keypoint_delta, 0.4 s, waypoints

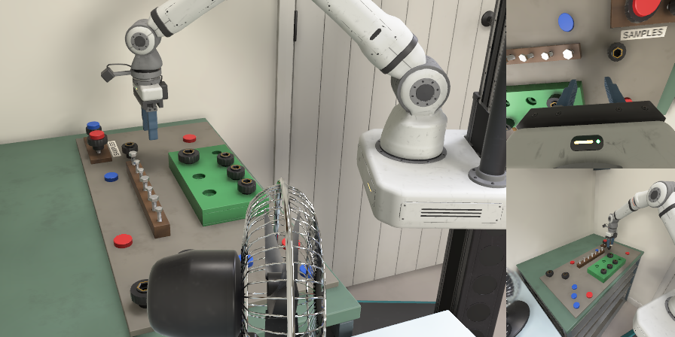R -242 554 1310, 0 100 0, -36 0 93, 52. Camera 658, 0 45 89, 100 -1 0

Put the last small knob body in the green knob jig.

R438517540500500501499500500
